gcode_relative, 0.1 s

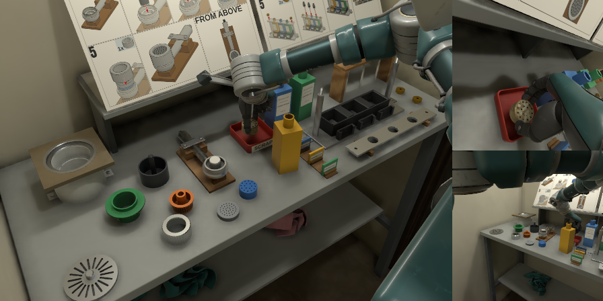R 608 -351 64, 0 1 -100, 49 -87 -1, 35, tips 15 22 124, 24 72 125, 6 71 125, -10 43 56, -22 42 51. Camera 84 276 680, 53 -54 -66, -73 -68 -3

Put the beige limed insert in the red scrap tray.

G91 G1 X0.7 Y-1.1 Z-9.4 A0.0 B0.0 C0.0 S19.9
